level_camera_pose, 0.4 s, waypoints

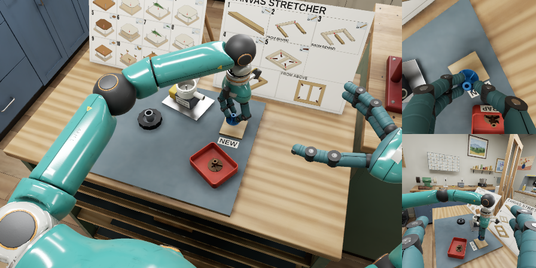R 191 438 349, -71 8 70, 69 -12 72, 126, tips 0 -75 146, 12 74 147, -12 74 147. L 62 730 613, -2 100 2, 61 3 -79, 13, tips 0 15 145, 12 -15 147, -12 -15 146. Base. Camera 808, -4 80 60, 100 5 0
R548609337429508570569488572126t500500500i500500500m500500500 L515682403498600502561503421013t500500500i500500500m500500500 B500500500

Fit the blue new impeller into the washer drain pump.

R548610337429507570569488572126 L502670414498600502561503421000t500492497i500506498m500506498
